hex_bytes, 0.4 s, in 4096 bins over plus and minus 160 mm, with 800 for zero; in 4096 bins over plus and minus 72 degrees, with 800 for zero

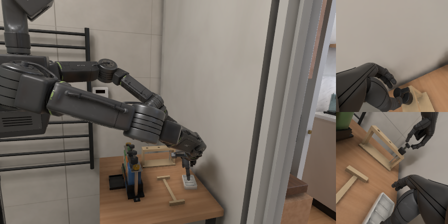R 102 461 853, 6 100 6, -8 -6 100, 81, tips 13 -10 103, 20 89 104, 5 90 105, -8 34 55, -18 33 50. L 31 368 1043, 0 100 0, -83 0 -56, 27, tips 13 -20 104, 20 -60 105, 5 -59 105, -8 -34 55, -18 -32 50. Base. Camera 517, 1 23 97, 100 -4 0

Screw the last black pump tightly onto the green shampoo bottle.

8008008008008008000008008008008008008008008008008008008008008008007FC801836800800800D3B8027C2801800842800800853800800800800800800800800800800
